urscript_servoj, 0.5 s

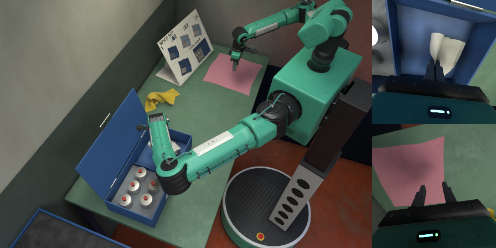R joints 81 51 -96 111 -100 80 -138, 529 -236 999, -1 0 -100, -34 94 0, 42. L joints 78 74 -102 109 -99 65 57, 487 423 942, 2 -7 -100, 34 -94 7, 3. Torso joints 760. Base. Camera -140 946 2135, 42 -46 -78, -75 -66 -1
servoj([1.4198, 0.8815, -1.6819, 1.9362, -1.7437, 1.3986, -2.4130]) # right
rq_move(159) # right
servoj([1.3554, 1.2953, -1.7767, 1.9055, -1.7309, 1.1420, 0.9875]) # left
rq_move(248) # left
set_torso([0.760])
set_base([0.000, 0.000, 0.0000])

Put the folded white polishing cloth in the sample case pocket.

servoj([1.3085, 1.3205, -1.7853, 1.8688, -1.7182, 1.0648, 0.9214]) # left
rq_move(254) # left
set_base([0.000, 0.000, 0.0002])
